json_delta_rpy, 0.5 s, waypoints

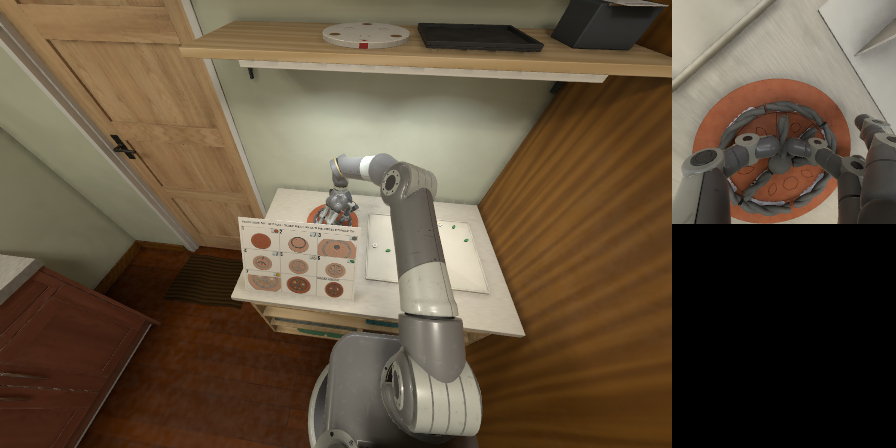R 676 217 900, -20 2 -98, -69 70 15, 7, tips 0 -18 158, 30 99 174, 0 13 160, -30 106 172. Base. Camera 16 164 1702, 63 6 -77, 10 -100 0

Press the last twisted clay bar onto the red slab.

{"arm": {"position": {"x": 1.4, "y": 1.3, "z": -11.7}, "rotation": {"roll": 0.0, "pitch": 0.0, "yaw": 0.5}, "grip": 0.00, "thumb": {"thumb_x": 0.0, "thumb_y": 3.7, "thumb_z": -1.7}, "middle": {"middle_x": 0.0, "middle_y": -5.7, "middle_z": -2.8}, "ring": {"ring_x": 0.0, "ring_y": 6.0, "ring_z": -4.6}}}
